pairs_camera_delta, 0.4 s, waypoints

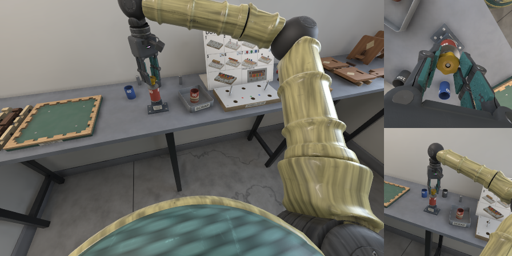R -168 -209 580, 0 68 74, -70 53 -49, 34. Camera 454, 0 -68 -74

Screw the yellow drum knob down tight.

position x=+0 y=+0 z=+1 rotation rx=-0.1 ry=+11.3 rz=+11.8 grip=-3
